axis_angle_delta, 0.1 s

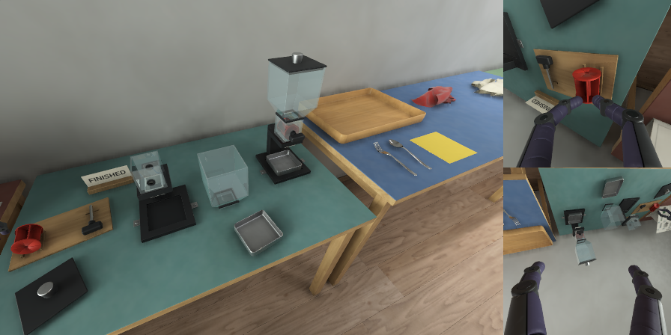R 338 -438 442, 69 56 -46, -47 83 30, 126, tips 0 -74 146, 0 74 147. L 442 628 93, 44 -29 -85, -41 78 -47, 14, tips 0 16 147, 0 -15 147. Base. Camera 107 -4 589, 75 -4 -66, -6 -100 0

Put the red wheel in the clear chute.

right rotation: 0.99 0.08 0.15 0.1
left position: 0.2 -0.1 -0.4; rotation: 0.69 0.06 0.72 0.3; gripper: 1.4; index: 0.0 0.0 0.0
base: 0.0 0.0 0.0
